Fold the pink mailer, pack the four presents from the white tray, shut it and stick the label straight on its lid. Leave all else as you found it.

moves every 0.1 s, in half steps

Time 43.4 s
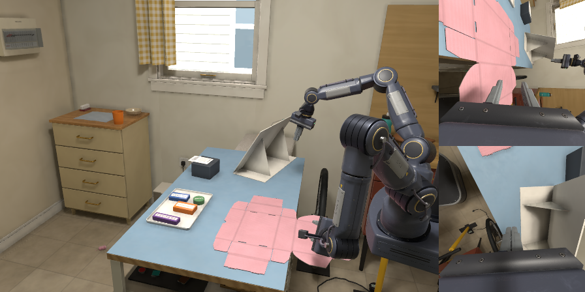C520 R594635657481597512418477552000e678554631 L578662510491543590530415544047e590559462

R530544392487496482500 L463488618440494542540
R523532424492498486500 L471490592451494533538
R515520451494500492500 L477492572461496526500
R510512469496500495500 L480492557466496522500
R510510474496500495500 L481492555470498520500e515478557
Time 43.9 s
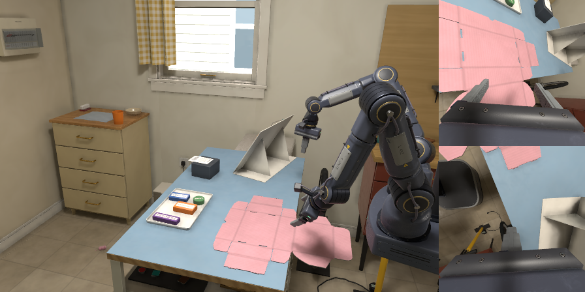C520 R599642639491599506415489552000e676553629 L571660532473569567547449572099e603544474

R508506483 L483490556471498519500e515478577
R504502494 L482492552473498519500e518480588
L483492549475496518500e526482596
L483490549476496520500e534486605
L483490549474498520500e548488616
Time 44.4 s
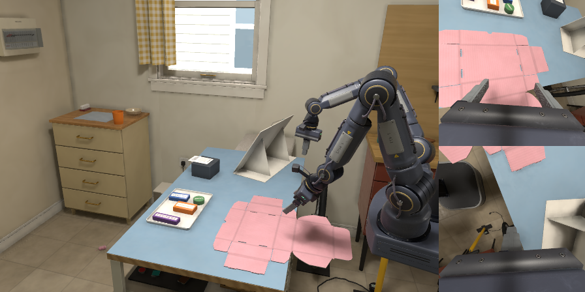C520 R600644636493600504415491552000e675553629 L566658547458578546552479583099e609539497

L482490552470498520500e569496633
R502498499 L484488551473498519500e581504630
L491488533486498513500e558506584
L498494510e523504531
Le502502505
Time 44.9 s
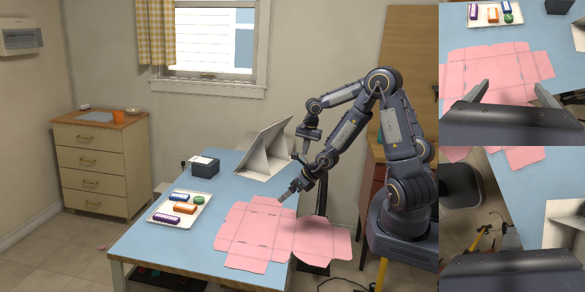C520 R600644637492600504415491552000e675553629 L563656556447579532552500585099e624539520

L501500497500500500500
hold
hold
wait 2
R500500496
hold
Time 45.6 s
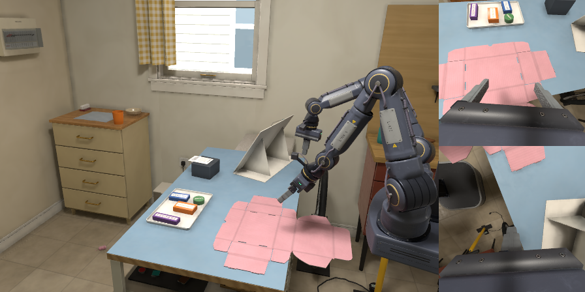C520 R600644636492600504415491552000e675553629 L563656556447579532552500585099e624539520

hold
R499498498
hold
hold
B502502506
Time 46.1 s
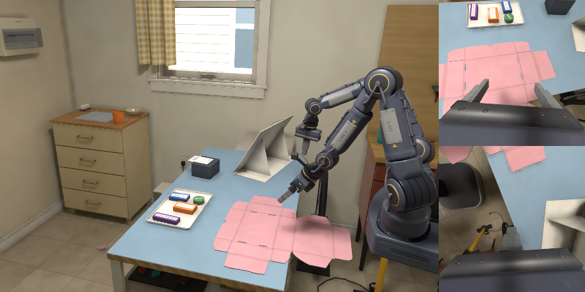C520 R599644636492600504415491552000e675553629 L563656556447579532552500585099e624539520

B505507519
B510513536
B514519551
B517522562
B519525570
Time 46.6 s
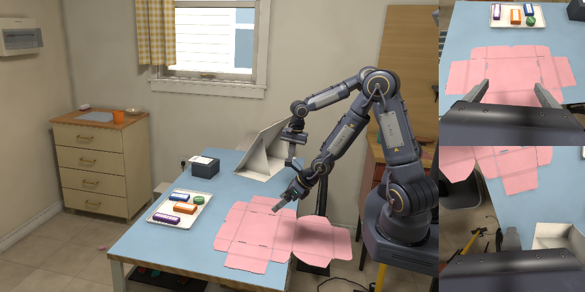C520 R576644620492600503409491540000e653553623 L551656536444579524540500592099e617540508

B520526572
B519526570
B516522560
B513518550
R504498500 B509511532
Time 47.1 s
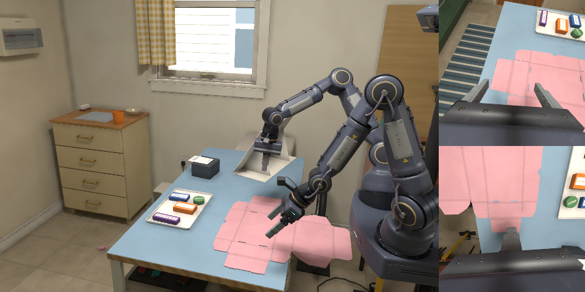C520 R544644586492600501402491518000e618553607 L539656499440579511518500598099e610539487

B504505515
hold
hold
hold
hold
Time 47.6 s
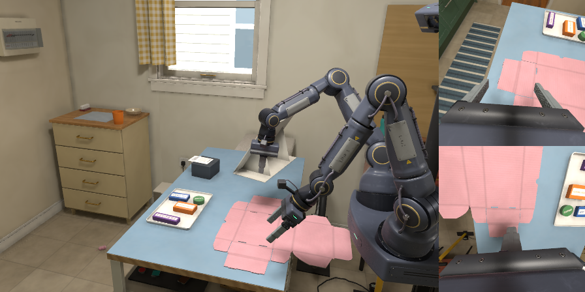C520 R542644583491600501402491515000e615553605 L539656495439579509515500599099e609539485

hold
hold
R467532486499504498500 L504514549500504500500
R433564473499506498500 L507528598500506500500
R413586467500508496500 L507538626500508500500
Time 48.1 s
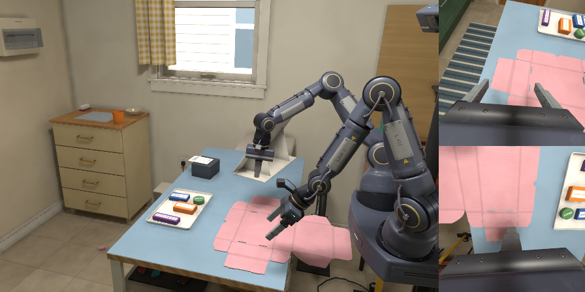C520 R535650580493600501402493517000e606558604 L539659504439579511517500598099e609542494

R413582467500508496500 L510536625500508500500
R416580464501508497500 L514536623500510500500
R416580464499508498500 L512536624501510502500
R414582464499510498500 L510536625501508502500
R418578469499508498500 L509534617500508500500
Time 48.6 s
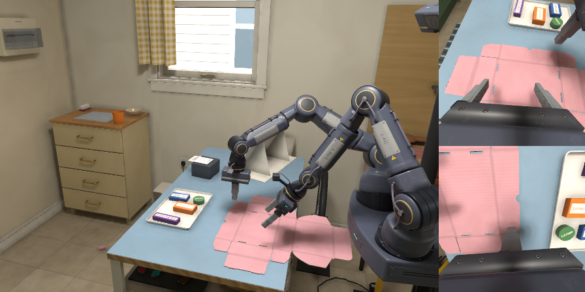C520 R513672572497600500403497525000e583581593 L542669537440579515524500597099e617555520

R433564473499506498500 L508528595500508500500
R451544478500506500500 L506520567
R472524486 L506510537
L504502514502502499500
hold
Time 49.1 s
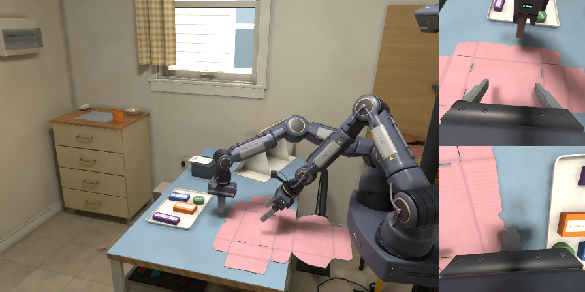C520 R502682568498600500404498529000e575597584 L543674552441579517528500596099e623564531

hold
hold
hold
L501498497
L500498496
hold
